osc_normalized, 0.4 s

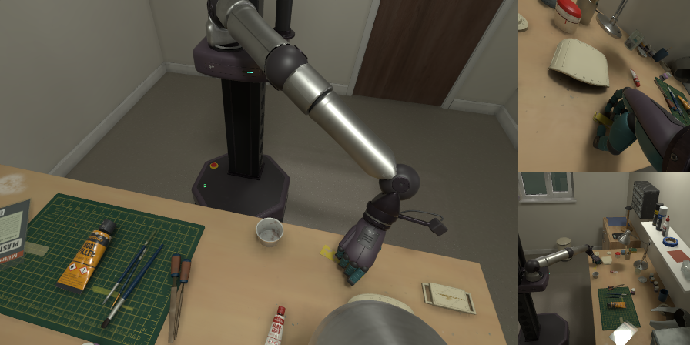R 611 470 1, 0 0 -100, 91 -41 0, 16, tips 17 25 107, 17 69 108, 6 44 74, -10 40 66, -21 39 60. Camera 928 297 632, -66 -14 -73, -23 97 1

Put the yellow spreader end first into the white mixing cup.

[-0.001, 0.000, -0.017, 0.000, 0.000, 0.000, 0.70, -0.001, 0.018, 0.001, 0.001, -0.015, -0.002, 0.000, 0.000, 0.000, 0.000, 0.000, 0.000, 0.000, 0.000, 0.000]
